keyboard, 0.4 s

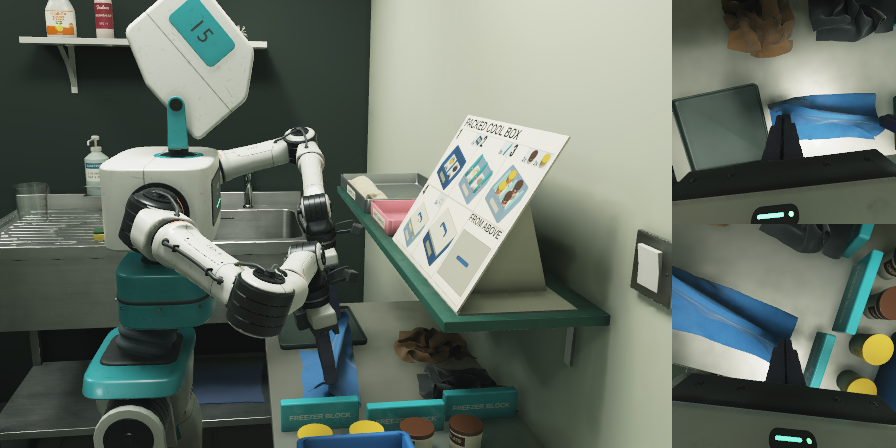R -3 607 1177, 19 98 6, 27 0 -96, 1. L 6 559 1400, 18 98 2, 14 0 -99, 2. Base. Camera 673, 0 24 97, 100 -1 0

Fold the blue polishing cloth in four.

R> a17 f15 s3 k1 j2 x1 L> a30 f21 s3 j3 x2
